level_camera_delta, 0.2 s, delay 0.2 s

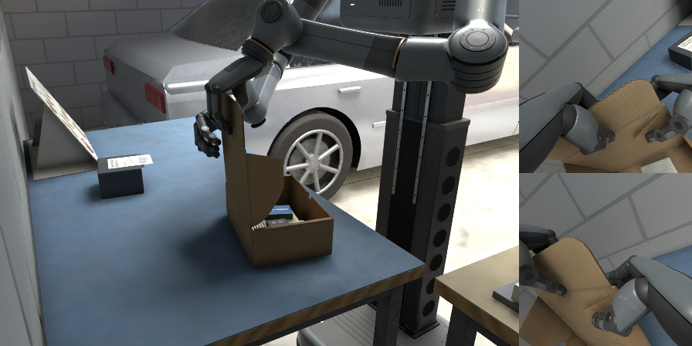R -86 305 921, 31 41 -86, -94 0 -34, 21, tips 16 20 123, 24 56 123, 6 59 123, -13 55 121. L -67 250 872, 0 100 0, 93 0 37, 0, tips 16 -35 123, 24 -48 122, 6 -50 124, -13 -51 122. Base. Camera 1306, 0 38 93, 100 1 0

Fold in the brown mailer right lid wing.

R501499499500500500479t503528493i499485495m500490497r501495500 L500500501500499500500t506468486i499512494m500511494r501508496 B500500500
